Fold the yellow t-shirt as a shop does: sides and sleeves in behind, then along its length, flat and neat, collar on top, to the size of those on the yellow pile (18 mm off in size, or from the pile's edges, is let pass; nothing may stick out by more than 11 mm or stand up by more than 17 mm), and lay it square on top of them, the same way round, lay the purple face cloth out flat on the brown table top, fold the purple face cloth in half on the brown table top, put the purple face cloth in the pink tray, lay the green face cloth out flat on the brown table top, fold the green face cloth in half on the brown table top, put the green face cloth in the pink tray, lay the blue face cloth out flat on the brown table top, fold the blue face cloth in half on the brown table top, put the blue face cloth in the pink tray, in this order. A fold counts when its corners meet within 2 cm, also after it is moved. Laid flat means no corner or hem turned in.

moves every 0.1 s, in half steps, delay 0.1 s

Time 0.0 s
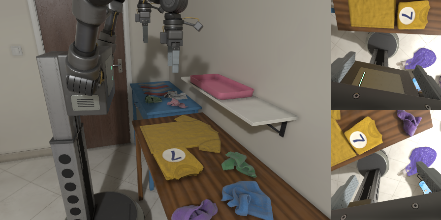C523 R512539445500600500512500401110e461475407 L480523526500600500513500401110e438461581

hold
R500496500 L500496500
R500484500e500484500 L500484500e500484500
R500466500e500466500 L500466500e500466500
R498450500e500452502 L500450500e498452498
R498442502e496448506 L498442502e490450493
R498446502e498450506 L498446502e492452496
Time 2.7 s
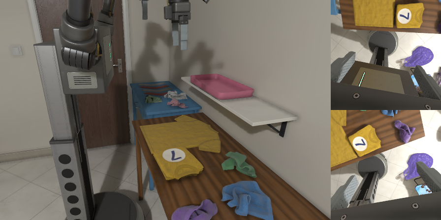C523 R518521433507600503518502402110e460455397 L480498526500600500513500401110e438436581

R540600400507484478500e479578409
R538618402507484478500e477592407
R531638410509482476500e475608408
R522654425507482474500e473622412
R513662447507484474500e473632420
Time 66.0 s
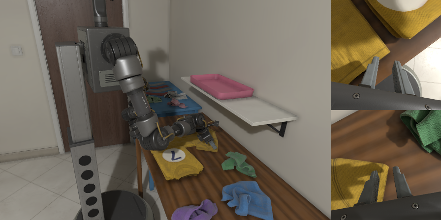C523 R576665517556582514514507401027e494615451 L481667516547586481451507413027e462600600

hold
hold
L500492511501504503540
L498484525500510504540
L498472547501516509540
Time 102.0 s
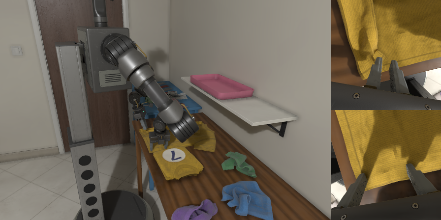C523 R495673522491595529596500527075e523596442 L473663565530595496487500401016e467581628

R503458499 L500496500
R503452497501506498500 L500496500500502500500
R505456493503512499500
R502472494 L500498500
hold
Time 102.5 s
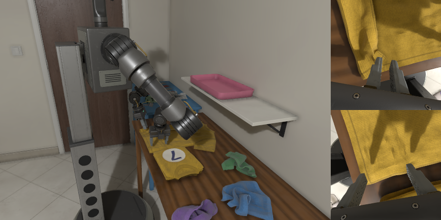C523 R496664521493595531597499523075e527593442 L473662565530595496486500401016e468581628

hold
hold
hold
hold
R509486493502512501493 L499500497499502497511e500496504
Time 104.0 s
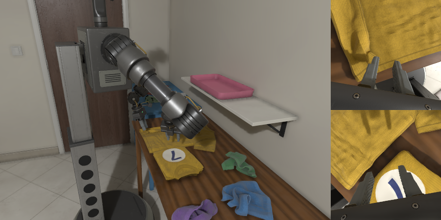C523 R519652512512592537596499471041e528582425 L473661561533594492479499402027e468581628

R566492489507534499493 L502500486499506497500
R561496493507534499500 L503500484499504497500
R557496498505534498494e505490493 L503500482500504496500
R554498501505532498500 L504500476500506496500
R553502503506534496500 L504500471501510494500
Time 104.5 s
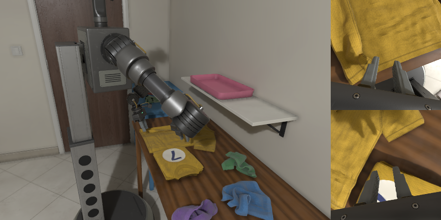C523 R534650510524590537583500445027e528578421 L474661557536593491475500403027e468583625

R551504507506534496500 L504500465501510494500e513508469
R551506507505534498500 L505500458501510494500e515508459
R553506507505532498500 L508500451501510494500e516510452
R553508509506532496500 L509502447501510494500
R553510509506534496500 L509502443501510494500e499526452
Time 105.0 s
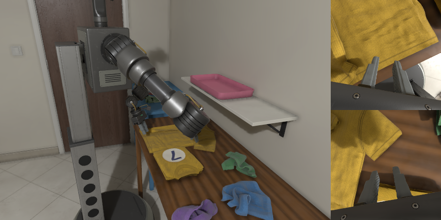C523 R548651511536588532564502424027e529580423 L475662547539591488466502406027e471585617

R550512510506534496500 L510502441501510494500e488532456
R549514512506534496500 L509502439501510494500e494526454
R548516514506534496500 L511504439501510494500e505510448
R547520513506532496500 L511506439501510494500e516500448
R545526512504530495500 L512510440499510493500e520490452
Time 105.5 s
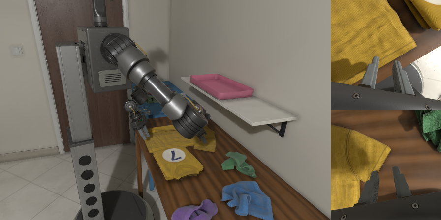C523 R560655514547585525540505408027e528584429 L478662532543589485459505409027e471590605

R541532511502528494500 L512512442499508493500e516494457
R536536513502526494500 L511514444498508495500e507500462
R529534512502522496500 L508512451500508496500e500506470
R525530508502518496500 L509512458500508496500e499506478
R519522506502514496500 L507508468e498504484
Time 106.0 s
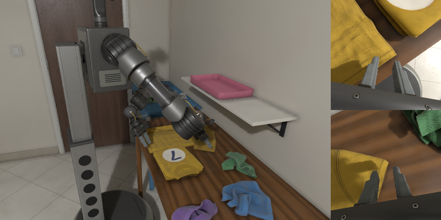C523 R569663517554583515519506402027e527590438 L481666519546587482452507412027e474590594

R511518505502510496500 L503506477498504499500e498504490
R506508502 L501502487498502499500e500502496
R502502501
hold
hold
hold
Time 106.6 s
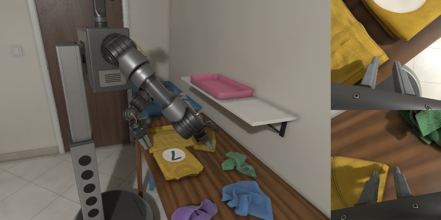C523 R572666518556582513513506401027e527592441 L482667515547586480451507413027e473591592

R504506502 L503506499
R509514504502500501500 L506514496e497502497
R513520505 L509518495e495504496
R513522505 L509520495e493506495
R511520505 L509518493500500500500e496506494
R510516502 L509516495e493506495
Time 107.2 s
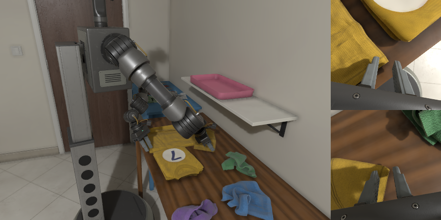C523 R574670519556582513513507401027e528592443 L483670514547586480451507413027e473592591

R506510501 Le496504498
L500504500
hold
L500500500
hold
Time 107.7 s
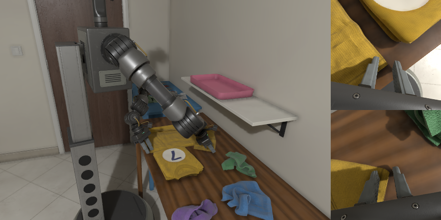C523 R575672519556582513513507401027e528592445 L484672513547586480451507413027e472592591

R502502501 L503502499
R504506502 L503506499
R506508502 L504508500
R504506502 L504506500
R504504502 L503504499
L503506499
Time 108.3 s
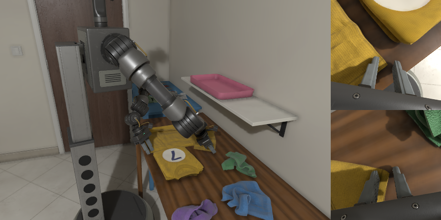C523 R576673519556582513513507401027e528593445 L485673513547586480451507413027e473592590

hold
hold
L503504499
R504506502
hold
hold
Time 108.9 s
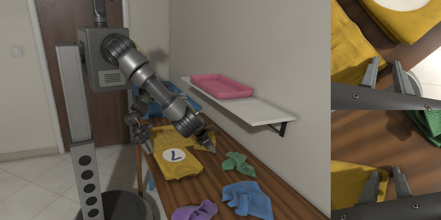C523 R576673519556582513513507401027e528593446 L485673513547586480451507413027e473592590

R504506502501498503497 L502504501502500501497
hold
R503504503 L503504503
R502504505500500500497
R502504505 L504504506500500500497
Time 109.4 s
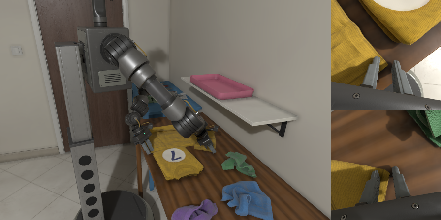C523 R576673519555582514513507401024e528593446 L485673513547586481451508413024e472593590

R502504505500500500497 L506504507
R500504504 L506502507500500500497
R500504504500500500497 L506502507
R500504504 L504504506500500500497
R501504503500500500497
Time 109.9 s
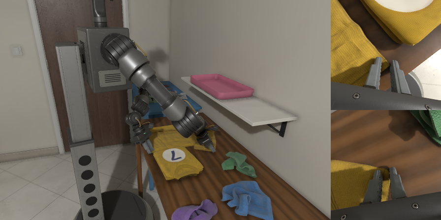C523 R576673521556582514513508401015e528593447 L486673514547586481451507413018e473592591

L501504503499500502497
R500506500500500500497
L500504500500500500497
R501506498497500501497
L501504498500500500497
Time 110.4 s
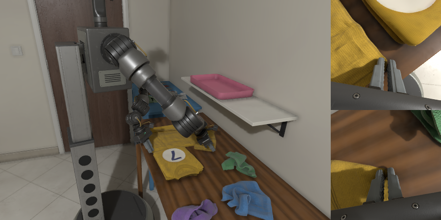C523 R576673521556582514513508401009e528593447 L486673514547586481451507413008e473592591

hold
hold
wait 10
R501504498500498500497 L500504500499500502497
R501498498 L500502500e490508509
R500492500498498499500 L500498500497498503500e486512513
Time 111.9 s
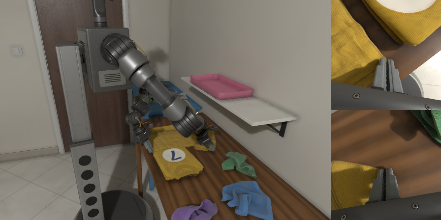C523 R576673521556582514514508401002e528593447 L486673514547586481451507413002e473592591

R499484502 L500494500497498503504e484512517
R500476504499498497500 L499492502497496503490e491508516
R499472508497496497500 L498488504494496504504
R495470511497494497504 L498486506492494503500
R495466517497494497500 L499484508491494505490
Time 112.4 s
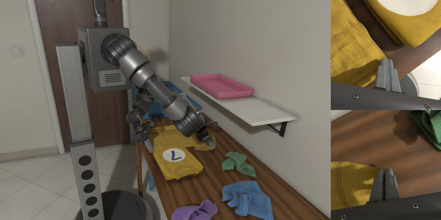C523 R576668522557581514516506401002e529592446 L486671515545587479453503412000e470594595

R496474516497496497500 L498488506494494504500
R497486512
hold
L500500500
R500500500
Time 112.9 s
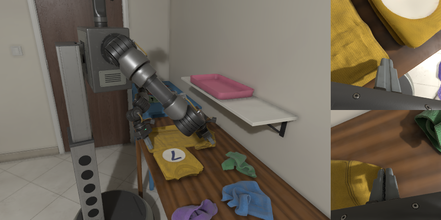C523 R575664525558580514518504402002e529592447 L486669516544587477456499410000e469595598

L500500500
hold
hold
hold
L498500499500500500534
L496500498503502499500
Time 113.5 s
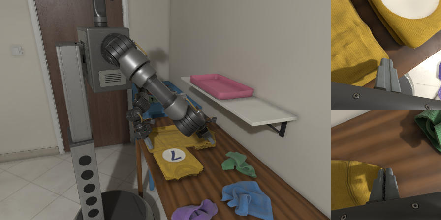C523 R575664525558580514518504402002e529592447 L486669515544587477456499410000e469594598

L494500498
L494498498503504497500
L496498500506504496500
L497500501506504496500
L498500499505504498500
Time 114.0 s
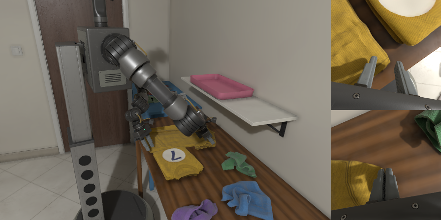C523 R575664525558580514518504402002e529592447 L484669515545587479454503411034e469595597

L498500499505504498500
L500502500503504497500
L501506498503504497500
L505510498
L508512497
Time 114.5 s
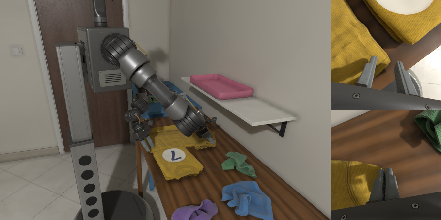C523 R575664525558580514518504402002e529592447 L485670515547586481451507413034e469595595

L507512499
L505510498
hold
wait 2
L500502500
L503506499
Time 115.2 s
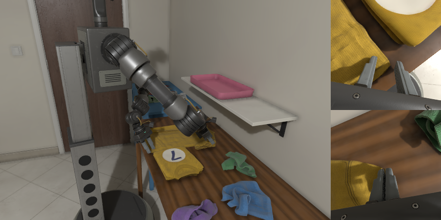C523 R575664525558580514518504402002e529592447 L486672514547586481451507413034e470594594

L505508498
L504508500
L503506499
hold
L503506499
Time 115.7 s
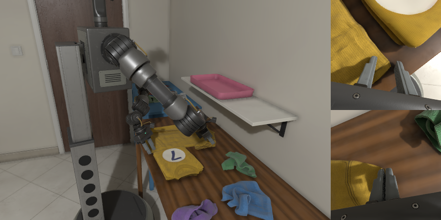C523 R575664525558580514518504402002e529592447 L487673514547586480451507413034e471594593

hold
L500504500
hold
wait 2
L502504501500500500497
L503504503
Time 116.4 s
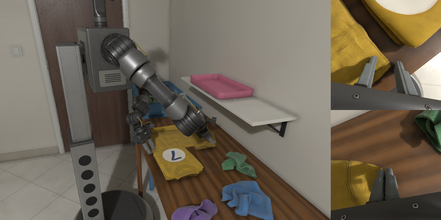C523 R575664525558580514518504402002e529592447 L487673514547586480451507413034e471594593

L504504506
L506504507502500501497
L505504509
L505504509501500498497
L505504509501500498500
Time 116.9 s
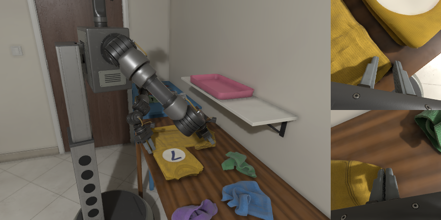C523 R575664525558580514518504402002e529592447 L487673515546587480451506413028e471594594

L505504509502500501497
hold
L503504503500500500497
hold
L502504501500500500497
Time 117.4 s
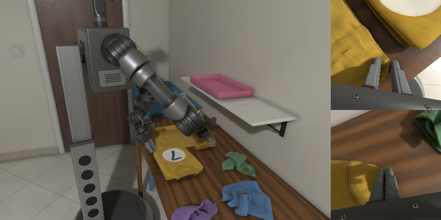C523 R575664525558580514518504402002e529592447 L488673516546586480451507413019e471593595

hold
L500504500500500500497
hold
L500506500500500500497
hold
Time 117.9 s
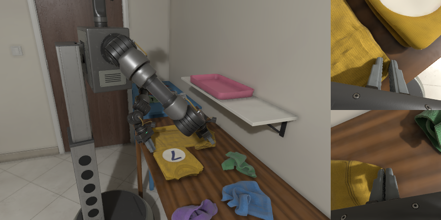C523 R575664525558580514518504402002e529592447 L488673516547586481451507413014e471593595

L498506499499500502497
hold
L498506499499500502497
hold
hold
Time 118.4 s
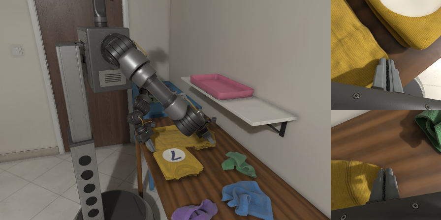C523 R575664525558580514518504402002e529592447 L488673516547586481451507413002e471593595

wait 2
R500496500 L498504499499500502497
R500492500 L498502499
R499486502498498499500 L498498499497498503500
R498480504499496497500 L499494502494496504504
R499474508499496497500 L498490504494494504500
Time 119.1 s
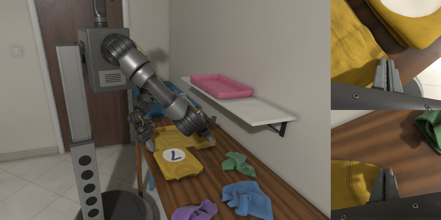C523 R575662525558580514519504402002e529592447 L488673516546586480452505413002e471593596

R497472512499496497500 L498486506494494504500
R494470519497496497500 L498484506491494505500
R492470525497494497500 L498484510489492506500
R491472531498494495500 L497484512489492506500
R490474535498494495500 L495484513489490506500
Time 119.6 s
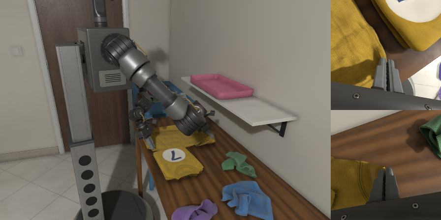C523 R574655529560579516523502403002e530591448 L488669518544587476457497410002e469594601

R487476540496492494500 L494486515486490507500
R487478542495492496500 L493488517486490507500e494494534
R486482544495492496500 L493488517486490507500
R486486544498494495500e509496536 L493490517488490508500
R486488544498494495500e512492538 L493490517488490508500
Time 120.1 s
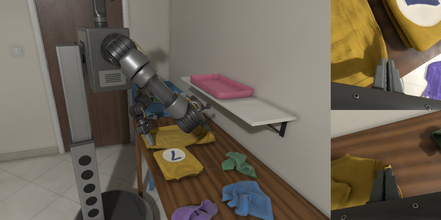C523 R571650539562577517529497404002e531593455 L486666522541586470465484408002e467593609

R486488544498492495500 L493492517488490508500
R485492546497492497500 L493494517487490505500
R485494546497492497500 L495494517487492505500
R485498546498494495500 L494494519486492507500
R485498546496492494500 L494494519488490508500
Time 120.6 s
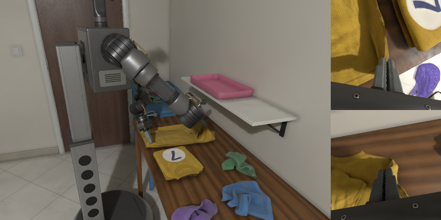C523 R567648551564575519535494406002e532591464 L485664526538585464474473407002e463593617

R485500546495492496500 L493498517489490506500
R485500546494492498500 L493498517489490506500
R486502544493494497500 L493498517486492507500e483496530
R486504544490494498500 L492498518488492508500e483494530
R485508546488492497500 L492500518489490506500e481496529
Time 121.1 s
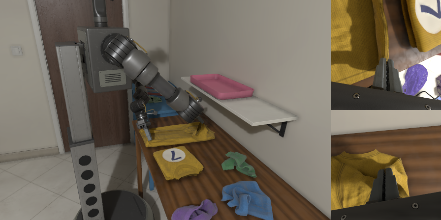C523 R564648562565573519540488409002e533591475 L483664530536584458483462409002e458592625

R486508544488492497500 L493500517489490506500e478500526
R486510544490492498500 L493502517489490506500
R486510542489494500500 L494502515486492507500
R486512542487494499500 L493504517488492508500
R486514542488494497500 L495504517489492506500
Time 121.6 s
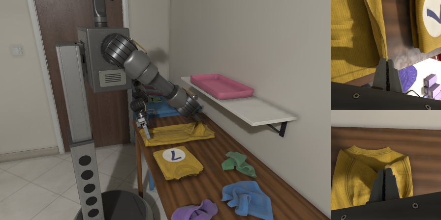C523 R561650573565574516545479413002e530591489 L481664534535581453493452413002e453592632

R487518542488492497500 L493504517489490506500
R487518540490492498500 L494506515489490506500
R486520538489492500500 L495506513489490506500
R487522536489494500500 L494508515489492506500
R487528536487494499500 L495510513486492507500
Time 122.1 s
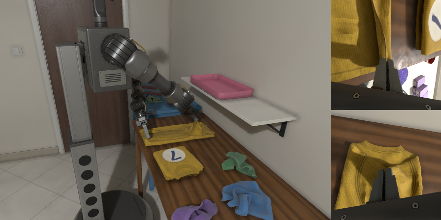C523 R557655583566574513550470419002e525589503 L480665538534578448503444417002e447593637

R488528534488494497500 L495512513487492505500
R489530530490492498500e473486554 L495512511489492506500
R492530523492494499500 L496512509491492505500
R495528517492494499500 L497512507491492505500
R495530513492494499500 L498514506491494505500
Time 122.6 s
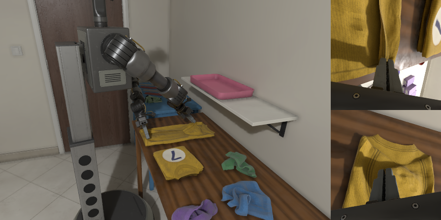C523 R555662590566574509553462424002e518587516 L479668541534575443511437423002e441594640

R496526509494496499500 L498510504494494504500
R498522506496498500500 L499508502497496503500
R499516502496498498500 L500508500497496503500
R499512502498498499500 L500506500e503500499
hold
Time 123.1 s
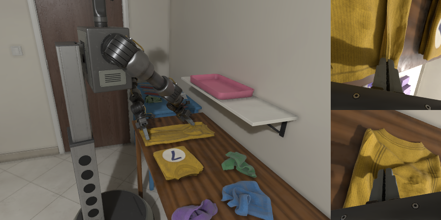C523 R555668592567574508555458428002e512586523 L479671542534573441516434427002e438595640

hold
hold
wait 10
R499498502 L499498502
R498496504 L498496504
R498492506 L498494506
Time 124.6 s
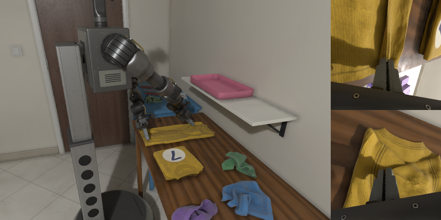C523 R554668592567574508555458428002e511586524 L478671542534573441516433427002e438595640

R498492506 L497494507
R497494507 L498496510
R496498509 L497498512
R496502509 L495500511
R497504507 L496502509
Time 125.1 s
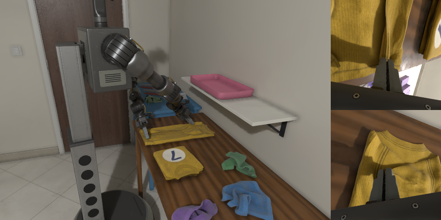C523 R554667594567574508555458428002e510586525 L478670544534573441516433427002e437594642

R498506506 L497504507
R498504504 L498504506
R499504502 L498504504
hold
hold
